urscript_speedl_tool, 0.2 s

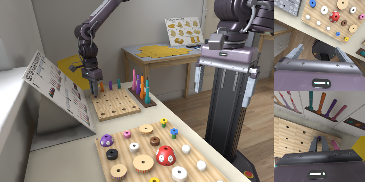R -221 370 807, 0 100 0, -72 0 70, 13. L 206 206 416, 0 100 0, -69 0 73, 110. Camera 1133, -1 42 91, 100 3 0

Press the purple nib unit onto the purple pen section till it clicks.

speedl(in_tool([-0.002, -0.001, 0.009, 0.02, 0.01, -0.01]), a=5) # right
rq_move(228) # right
speedl(in_tool([0.000, 0.000, 0.000, 0.00, 0.00, 0.00]), a=5) # left
rq_move(0) # left
